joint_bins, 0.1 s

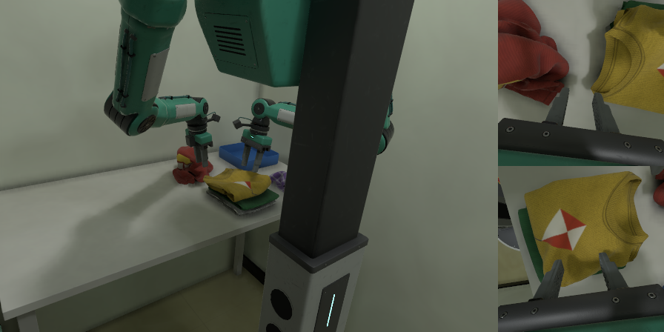R joints -8 21 -16 108 28 -89 -69, 386 -225 124, 0 20 -98, 100 0 0, 53. L joints 36 -1 -66 63 38 -74 -35, 527 -111 109, 0 -17 -99, -100 1 0, 35. Torso joints 919. Base. Camera -491 525 603, 70 -60 -38, -62 -78 9

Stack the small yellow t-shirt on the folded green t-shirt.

122 128 125 134 121 128 132 123 128 128 128 129 128 128 128 82 127 128 128 128
